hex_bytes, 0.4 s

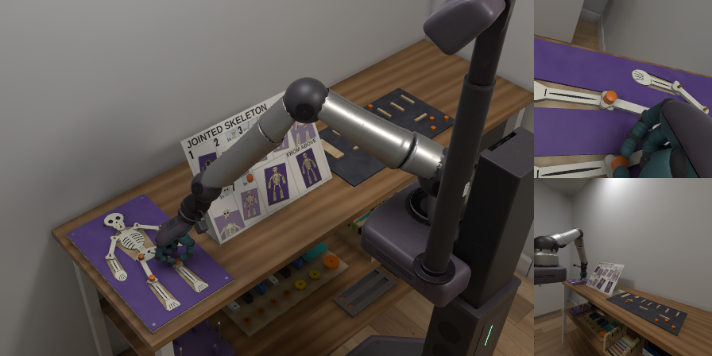R -226 1335 1179, 12 99 -8, -98 11 -17, 4, tips 17 33 107, 18 58 108, 6 45 64, -10 42 57, -22 41 52. Base. Camera 1364, 0 66 75, 100 0 0

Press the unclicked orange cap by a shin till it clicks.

800800800800800800E378037D88067F18468018007F88408037F78318047F2818800800800
